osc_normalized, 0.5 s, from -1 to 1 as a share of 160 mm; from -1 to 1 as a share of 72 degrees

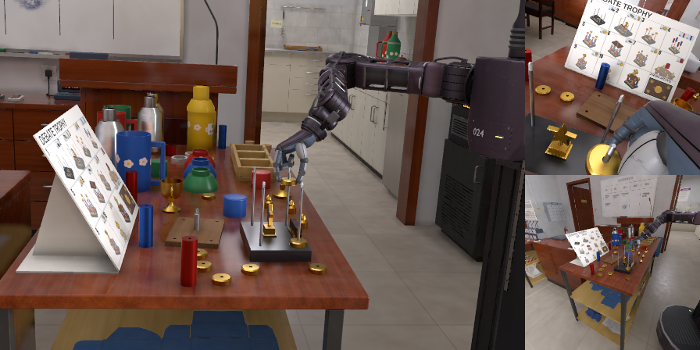R 538 -181 902, 17 33 -93, 88 -47 -1, 19, tips 13 17 105, 13 60 106, 5 37 55, -8 36 48, -18 35 44. Base. Camera 1244 1039 1245, -45 -86 -23, -89 45 5

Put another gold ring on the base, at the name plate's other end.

[-0.002, 0.002, -0.436, 0.000, 0.000, 0.000, 0.90, 0.010, 0.002, -0.006, 0.000, 0.000, 0.000, 0.000, 0.000, 0.000, 0.000, 0.000, 0.000, 0.000, 0.000, 0.000, 0.000, 0.000, 0.000]
